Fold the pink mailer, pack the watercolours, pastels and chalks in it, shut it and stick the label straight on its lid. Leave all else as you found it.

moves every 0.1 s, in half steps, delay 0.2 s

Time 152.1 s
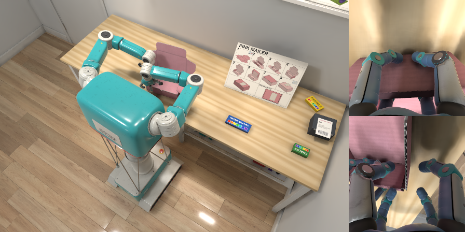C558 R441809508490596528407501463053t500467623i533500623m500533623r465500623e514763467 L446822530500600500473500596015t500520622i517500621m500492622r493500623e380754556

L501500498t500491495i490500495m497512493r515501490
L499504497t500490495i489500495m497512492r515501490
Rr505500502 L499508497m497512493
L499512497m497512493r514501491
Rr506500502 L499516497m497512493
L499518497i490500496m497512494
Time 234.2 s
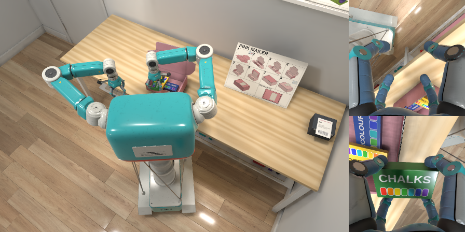C558 R456796498500600500416500446073t500454623i543500623m500540623r462500623e530738497 L398795487500600500416500554072t500542623i542500623m500458623r458500623e330736469

R502498501t501514498m506476494 B513497443
Rt501514498m506476494 B512496450
R501496498t501514498m506476494 B509493468
Rt501514498m506476494 B505491488
R497494497t501514498m506476494 L495496494
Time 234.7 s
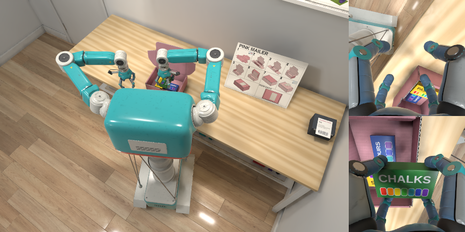C558 R473796503500600500407499464073t500454623i543500623m500540623r462500623e545738488 L414795504500600500428500569072t500542623i542500623m500458623r458500623e343736498

Rt501514498m507476494
Rt501514498m507476494
Rt501514498m507476494
Rt501514498m507476494
Rt501514498m507476494
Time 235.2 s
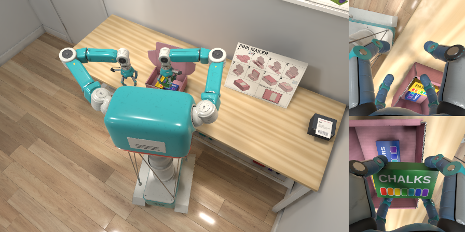C558 R473795504500600500406499465073t500454623i543500623m500540623r462500623e545738489 L415795506500600500429500570072t500542623i542500623m500458623r458500623e343736499

Rt501514498m507476494
Rt501514498m507476494
Rt501514498m507476494
Rt501514498m507476494 B500500500
R514510523t501514498m507476494
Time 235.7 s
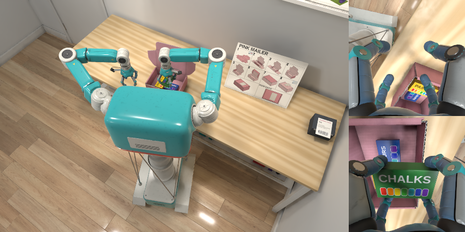C558 R473795504500600500407500464073t500454623i543500623m500540623r462500623e544738489 L414795506500600500428500570072t500542623i542500623m500458623r458500623e342736499

R533532561t501514498m507476494r518500496
R532558556t501514498m507476494
R518584529t501514498m507476494
R505586510t501514498m507476494 L500498500
R501562503t501514498m508476494
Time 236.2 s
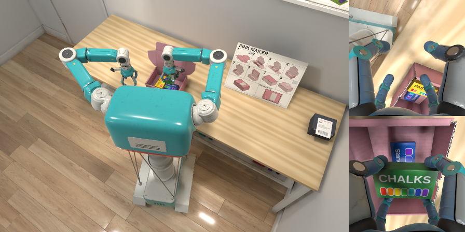C558 R478805514500600499407499464073t500454623i543500623m500541623r462500623e547747490 L414795506500600500428500570072t500542623i542500623m500458623r458500623e342736499

R501538498503500499500t501514498m508476494
R499530496t501514498m508476494e493512502
R499520497t501514498m508476494
Rt501514498m508476494
R501500498m508476494
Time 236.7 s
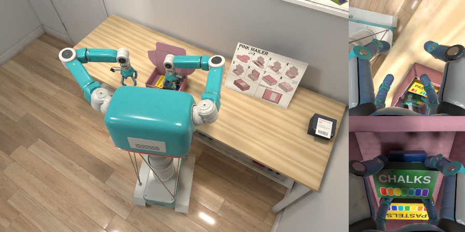C558 R479819514500600500407500464073t500454623i543500623m500541623r462500623e546753490 L414795506500600500428500570072t500542623i542500623m500458623r458500623e342736499

Rm508476494
Rm508476494 L500496500t500502500i502500500m500498500r498500500
R501504498m508476494 L506498527497500491500t500509500i509500500m500491500r491500500
R501510498i475501495m508476494r518501496 L515500564492498479500i509500500
R501512498i475501495m508476494r518501496 L521502586491496470500
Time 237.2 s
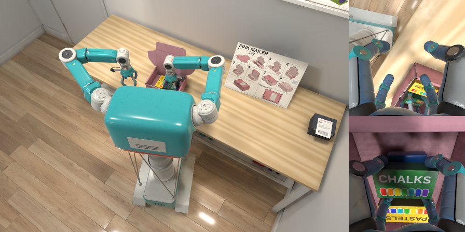C558 R479820515500600501407501464073t500454623i543500623m500541623r462500623e546753490 L414795506500600500428500570072t500543623i542500623m500457623r457500623e342736499

Ri475501495m508477494r518501496 L523504591491496468500
Ri475501495m508477494r518501496 L523504591491498468500
Ri475501495m508477494r518501496 L523504593491498470500
Ri475501495m508477494r518501496 L523504591491496470500
R501512498i475501495m508477494r518501496 L521504591491496468500
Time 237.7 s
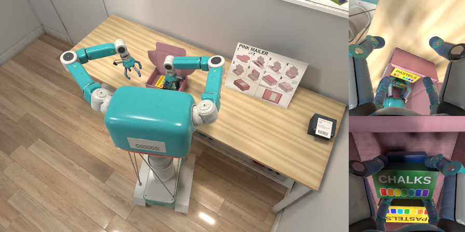C558 R479820515500600501407501464073t500454623i543500623m500540623r462500623e546753490 L421796529528596490431527567089t500551623i551500623m500449623r449500623e343745501

Ri475501495m508477494r518501496 L525504586491496468500
Ri475501495m508477494r518501496 L533504575491496470500
Ri475500494m500476494r523500494 L553502544494496479500
L573498507
L553494477501500498500
